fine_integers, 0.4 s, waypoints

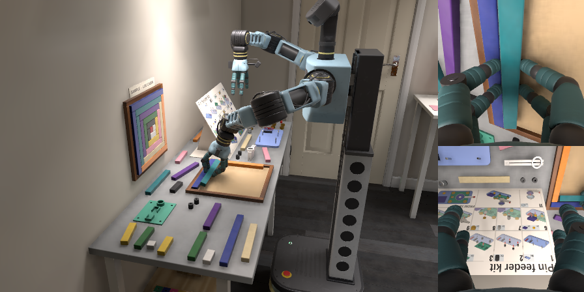R 409 -43 305, 0 0 -100, 0 100 0, 112, tips 19 -66 131, 19 66 131, -19 66 131, -19 -66 131. L 463 255 36, 36 -1 -93, -93 1 -36, 20, tips 19 17 130, 19 -18 131, -19 -18 131, -19 17 131. Base. Camera 93 1489 675, 24 -89 -38, -97 -26 -1
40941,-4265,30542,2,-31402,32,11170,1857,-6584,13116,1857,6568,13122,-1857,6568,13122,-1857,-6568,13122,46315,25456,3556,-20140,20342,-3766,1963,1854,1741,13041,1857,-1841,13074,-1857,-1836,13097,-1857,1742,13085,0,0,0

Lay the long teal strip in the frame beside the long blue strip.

40929,-4226,30547,3,-31413,27,11170,1857,-6583,13117,1857,6567,13123,-1857,6567,13123,-1857,-6567,13123,46517,25133,3176,-20131,20345,-3785,490,1854,1395,12929,1857,-1342,12923,-1857,-1219,12913,-1857,1231,12929,-19,-14,0
